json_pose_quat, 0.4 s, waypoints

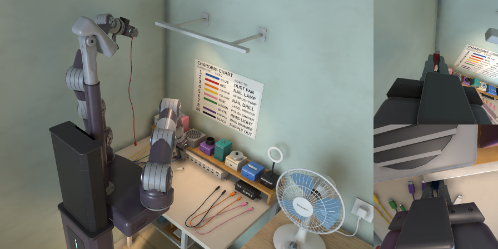R 509 103 33, 25 0 -97, -1 -100 0, 19. L 379 319 674, 87 28 -42, 26 -96 -10, 15. Base. Camera -642 -956 1154, 64 57 -51, 69 -73 4
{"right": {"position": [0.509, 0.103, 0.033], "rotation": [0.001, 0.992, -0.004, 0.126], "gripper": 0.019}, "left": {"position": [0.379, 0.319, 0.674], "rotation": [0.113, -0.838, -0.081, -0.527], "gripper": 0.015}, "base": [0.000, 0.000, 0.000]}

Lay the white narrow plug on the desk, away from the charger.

{"right": {"position": [0.501, 0.103, 0.050], "rotation": [0.001, 0.992, -0.005, 0.128]}, "left": {"rotation": [0.113, -0.838, -0.081, -0.528], "gripper": 0.000}}
